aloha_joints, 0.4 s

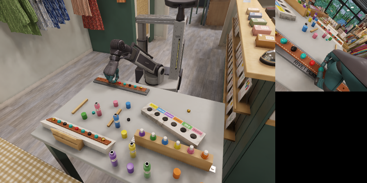R joints 21 132 28 10 -96 -12, 515 -131 19, 0 1 -100, 100 -9 0, 0, tips 18 33 104, 18 62 105, 7 33 77, -8 29 70, -18 31 62. Torso joints 240. Base. Camera 1221 309 581, -73 -29 -62, -34 94 -5
[0.370, 2.300, 0.028, 0.172, -1.673, -0.201, 0.00, 0.018, 0.033, 0.104, 0.018, 0.062, 0.105, 0.007, 0.033, 0.077, -0.008, 0.029, 0.070, -0.018, 0.031, 0.062, 0.240, 0.000, 0.000, 0.000]

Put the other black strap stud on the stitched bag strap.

[0.370, 2.300, 0.029, 0.172, -1.673, -0.201, 0.07, 0.018, 0.029, 0.104, 0.017, 0.067, 0.105, 0.007, 0.034, 0.081, -0.008, 0.030, 0.074, -0.018, 0.032, 0.065, 0.240, 0.000, 0.000, 0.000]
